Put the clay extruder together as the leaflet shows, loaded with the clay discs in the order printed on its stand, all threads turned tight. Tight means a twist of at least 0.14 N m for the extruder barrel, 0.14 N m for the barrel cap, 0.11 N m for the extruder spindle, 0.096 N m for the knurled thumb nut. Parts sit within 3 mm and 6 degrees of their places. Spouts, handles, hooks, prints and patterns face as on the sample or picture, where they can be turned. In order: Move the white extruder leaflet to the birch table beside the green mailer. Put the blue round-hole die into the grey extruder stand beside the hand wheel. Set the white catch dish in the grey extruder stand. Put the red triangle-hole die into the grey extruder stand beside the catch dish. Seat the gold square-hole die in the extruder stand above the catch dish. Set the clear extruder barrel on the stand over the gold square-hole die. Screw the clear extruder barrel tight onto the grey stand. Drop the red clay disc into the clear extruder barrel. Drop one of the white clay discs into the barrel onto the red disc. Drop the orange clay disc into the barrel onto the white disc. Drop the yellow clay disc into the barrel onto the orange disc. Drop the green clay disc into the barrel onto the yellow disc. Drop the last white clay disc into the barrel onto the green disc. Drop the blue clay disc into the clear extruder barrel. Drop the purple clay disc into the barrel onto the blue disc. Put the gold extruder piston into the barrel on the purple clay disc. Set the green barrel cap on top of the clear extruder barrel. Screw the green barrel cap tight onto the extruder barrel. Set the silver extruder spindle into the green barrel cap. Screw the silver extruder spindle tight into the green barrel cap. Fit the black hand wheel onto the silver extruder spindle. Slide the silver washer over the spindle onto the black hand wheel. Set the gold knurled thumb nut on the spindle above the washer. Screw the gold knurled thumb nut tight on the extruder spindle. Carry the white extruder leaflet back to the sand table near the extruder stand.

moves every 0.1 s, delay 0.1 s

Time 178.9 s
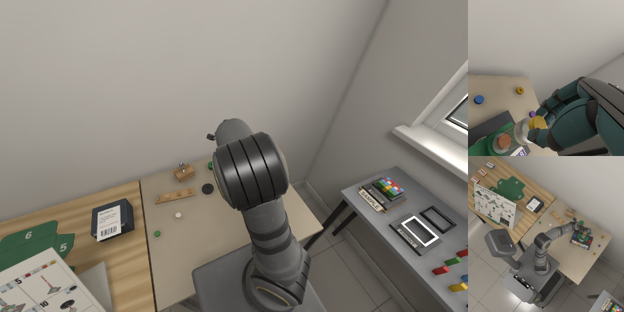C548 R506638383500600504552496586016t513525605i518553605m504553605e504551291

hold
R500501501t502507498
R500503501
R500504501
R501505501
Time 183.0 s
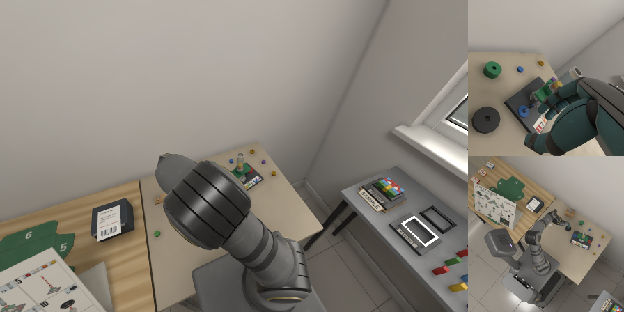C548 R470648355501600504568496573030t513518605i518561605m504561606e491555281

R451525462500493501500
R452526462500493501500
R452526462499493500500
R453527462499493500500
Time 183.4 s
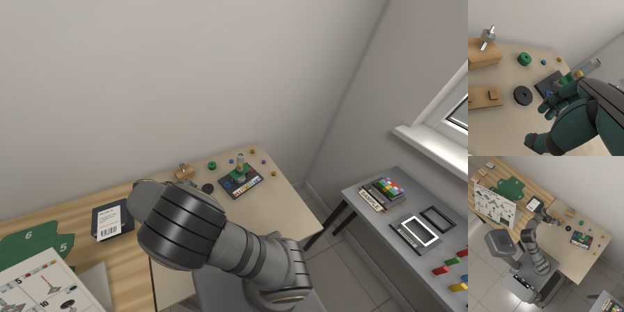C548 R453657342500600505562496579030t513518605i518561605m504561606e483560276

R453528462499493500500
R453528462500493501500
R454528463500494501500
R461525468
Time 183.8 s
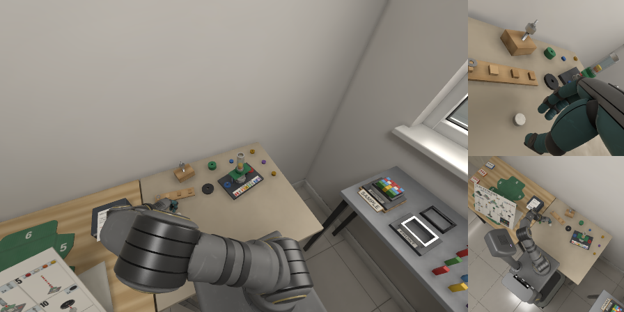C548 R436666329500600504555496583030t513518605i518561605m504561606e475568272

R470520475499497501500
R481513485
R490507493
R497502498500500500500
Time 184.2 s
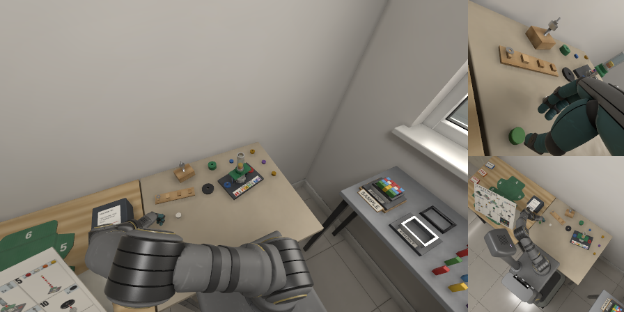C548 R426673320499600504552497585030t513518605i518561605m504561606e469575269

R500500500
hold
hold
R500505501
R501510501
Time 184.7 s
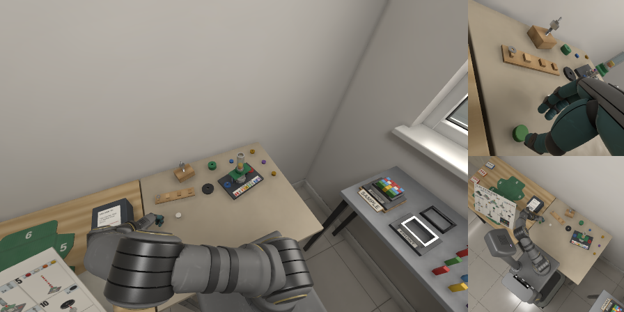C548 R426673320500600504552497585030t513518605i518561605m504561606e468576269

R501518501
R501523501
R501522501
R501518501
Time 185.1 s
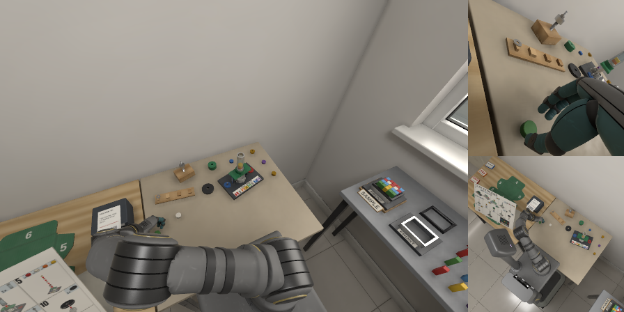C548 R426680320500600504552497585030t513518605i518561605m504561606e467580269

R501510501
hold
hold
hold
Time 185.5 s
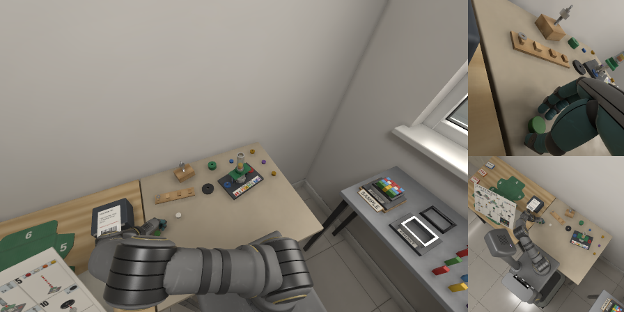C548 R426683320500600504552497585030t513518605i518561605m504561606e465583269

Rt500503500i500497500m500497500
Rt500505500i500495500m500494500
Ri500495500
Rt500505500i500494500m500494500
Rt500504500i500494500m500494500
R500500501500499500500t499504500i500494500m500494500
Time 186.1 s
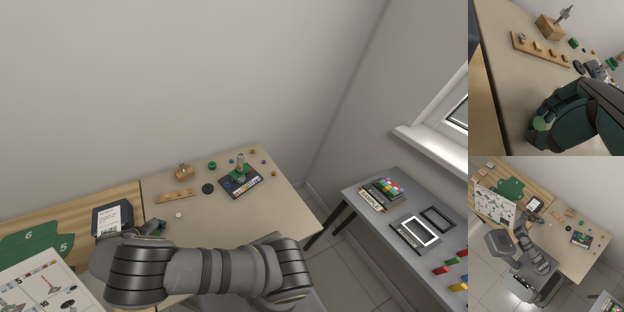C548 R426683320500600504552497585020t513523605i518555606m504555606e465583269

Rt500501499i500498499m500499499
Rt500506498i499497498m500499498
Rt501508498m500499499
R501498501i499497499
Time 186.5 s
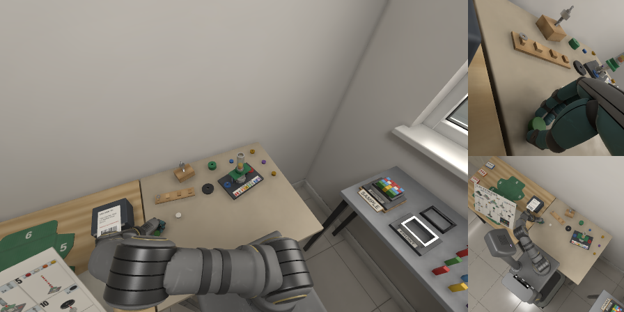C548 R426683320500600504551497586017t513523604i518553605m504553605e465583269

R503490502t501506499
R507480505t500504499
R517469513
R528461523
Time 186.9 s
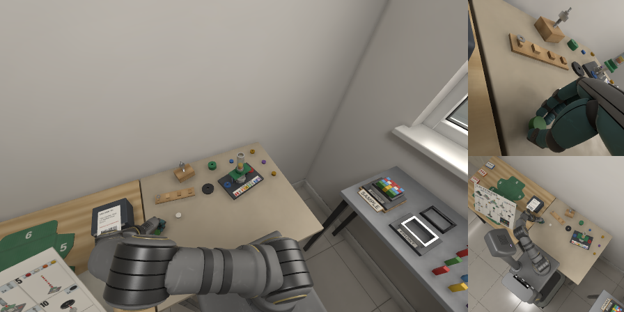C548 R426681321500600504551496586017t513524604i517553605m503553606e466581269

R538459530t500505499
R544460535t500506499
R548463538i500496499
R549465539t500507498m500498499
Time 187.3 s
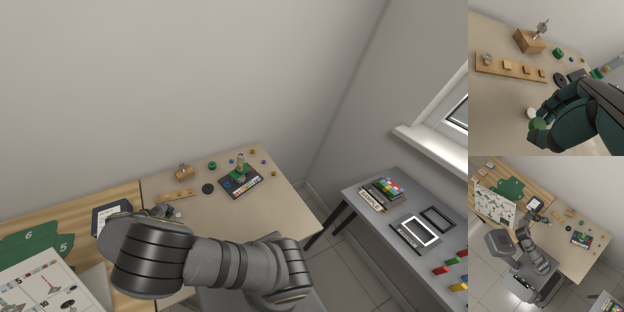C548 R437667329499600504551497586017t513524604i517553605m503553606e474568271

R550468540
R551469540500500500500
R552471541t501506499
R552472541
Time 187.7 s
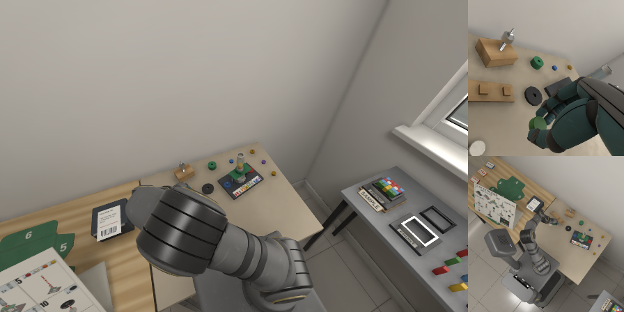C548 R454656343499600504551497586016t513524604i518553605m503553605e485558276

R552474541
R552475541
R553476542t500504499i500497500
R553477542
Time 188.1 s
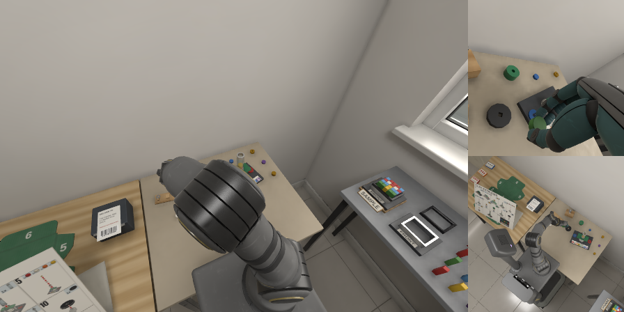C548 R471647356499600504551497586016t513524605i518553605m503553605e496552280

R553478543i500497499
R553480543
R553483542
R551488540
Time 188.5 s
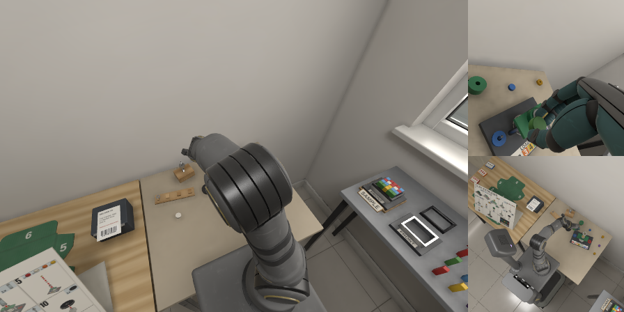C548 R489639371499600504551497586017t513524605i518553605m503553605e504550285

R541495533
R529502524
R516504513
R508503506
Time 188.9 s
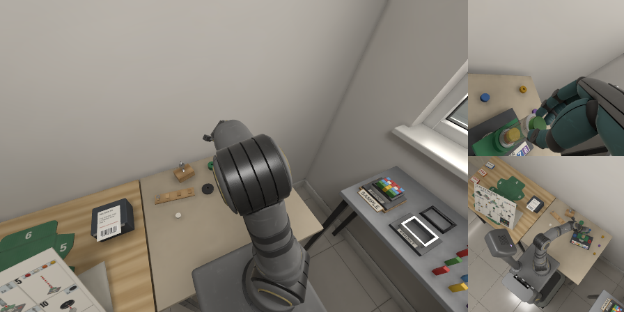C548 R504637382499600504551497586017t513524605i518553605m503553605e504551290

hold
hold
hold
R500501501
R500503501
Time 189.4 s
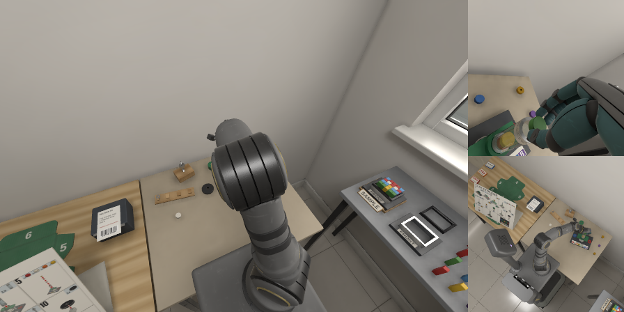C548 R506638384499600504551497586017t513524605i518553605m503553605e504551291

R500504501
R500505501500501500500
R500505500500504500500
R500504500500509500500
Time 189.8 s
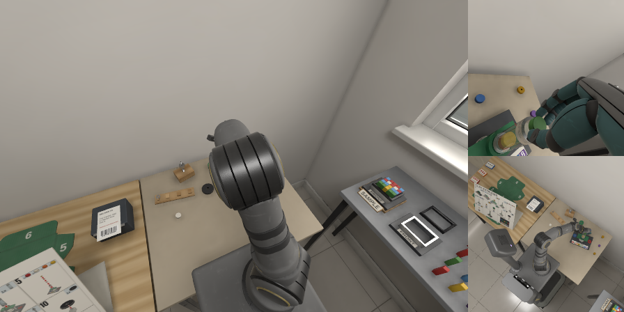C548 R506639384499600504551497586017t513524605i518553605m503553605e503552292

R500503500500515500500
R500502501500519500500
R500502501500522500500
R500502501500522500500
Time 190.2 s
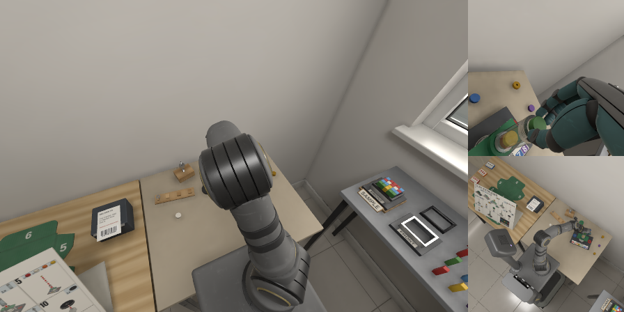C548 R506640384500600504563497577017t513524605i518553605m503553605e499554293

R500502500500517500500
R501502500500510500500
R501501500
hold
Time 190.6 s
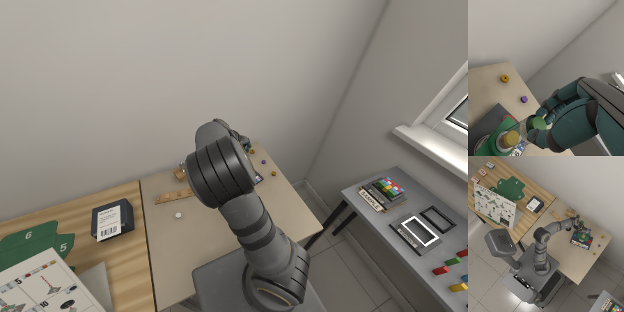C548 R506641384501600504578497562017t513524605i518553605m503553605e494557295

Rt501506499m500499500
Rt501507498i500496499
hold
hold
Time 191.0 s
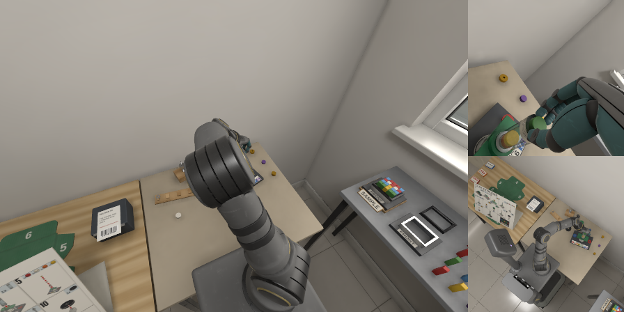C548 R506641384501600504579497561016t513524604i518553605m503553605e494557295

Rt500503500i500498500
Rt500499500i499500500m500499500
Rt500499500i500501500m500501500
R501501501500499500500t500498500i500502500m500502500
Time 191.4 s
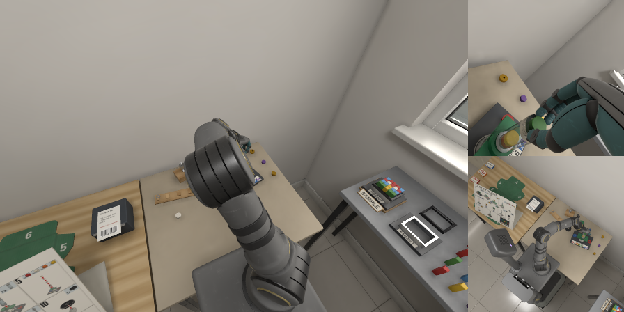C548 R506641384501600504579497561018t513523605i518553605m503553605e494557295

Rt500498500i500503500m500503500
Rt500497500i500503500m500504501
Rt500495500i500505500m500509501
Rt500494500m500509501
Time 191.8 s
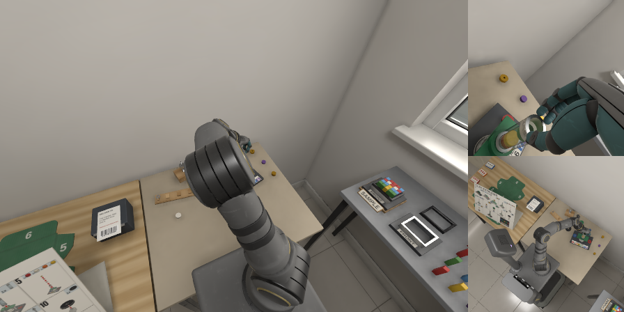C548 R506641384501600504578497562022t513520605i518557605m503554605e494557295

Rt500498500i500503500
Rm500501500
R498496499
R495489496
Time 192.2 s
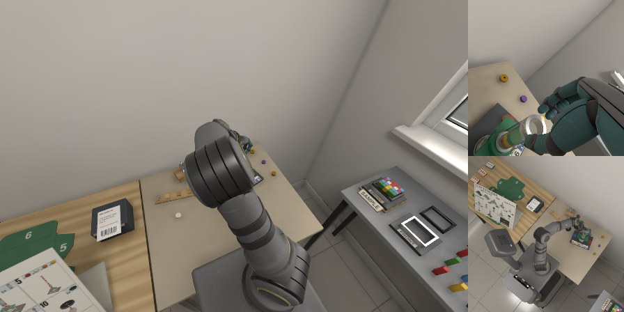C548 R506641384501600504578497562031t513517605i518560605m503562605e494557295

R485487489500498500500m500499500
R472492480500497500500
R460502471499495500500
R452511465499493500500
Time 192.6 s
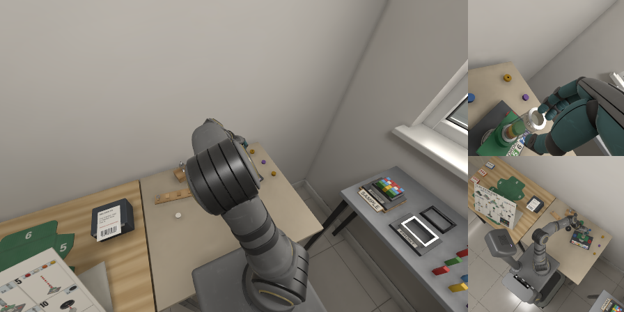C548 R500638379501600504577496564031t513517605i518560605m503561605e495555292

R449519463499492500500
R448523463500491500500
R449527463500491501500
R449529463500491501500
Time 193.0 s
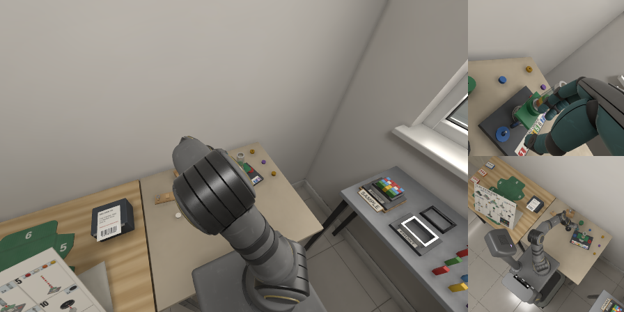C548 R482644367501600504570497571031t513517605i518560605m503561605e493555286

R451531464499491500500
R451532464499491500500
R451533465500491500500
R452534465500491501500
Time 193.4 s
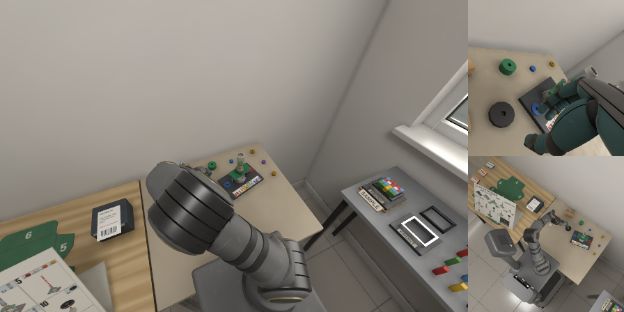C548 R465655354500600504563497578031t513517605i518560605m503561605e486558281

R453535466500491501500
R455536467499492501500
R462534472499494500500
R472528479
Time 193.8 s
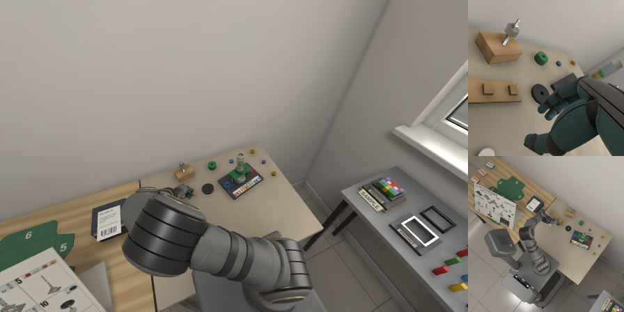C548 R449667343500600504555497584031t513517605i518560605m503561605e477566276

R483520487
R492510494500499501500
hold
hold
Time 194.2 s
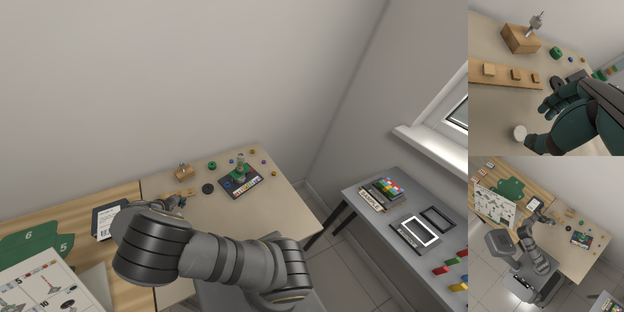C548 R443673338499600504553497585031t513517605i518560605m503561605e471572274

hold
hold
hold
R501500502
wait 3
